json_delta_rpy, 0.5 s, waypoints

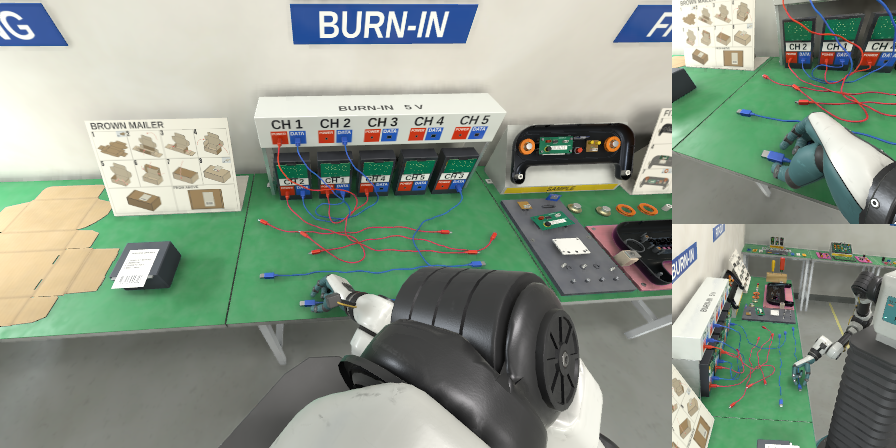R 285 -260 23, 45 45 -77, 71 -71 0, 13, tips 15 27 125, 15 66 126, 7 44 74, -10 40 66, -22 39 60. Base. Head -49 49. Camera 51 -62 688, 42 -50 -76, -75 -66 2

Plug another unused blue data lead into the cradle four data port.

{"arm": {"position": {"x": 2.7, "y": 2.7, "z": -11.6}, "rotation": {"roll": 0.1, "pitch": -0.1, "yaw": 0.5}, "grip": 0.00, "thumb": {"thumb_x": 0.2, "thumb_y": 8.8, "thumb_z": 0.0}, "index": {"index_x": 1.1, "index_y": -11.1, "index_z": 0.2}, "middle": {"middle_x": 0.0, "middle_y": 0.1, "middle_z": 0.2}, "ring": {"ring_x": -0.1, "ring_y": 0.1, "ring_z": -0.7}, "little": {"little_x": 0.4, "little_y": 0.3, "little_z": -0.7}}, "base": {"forward": 0.1, "left": 0.1, "turn_left": 0.0}}
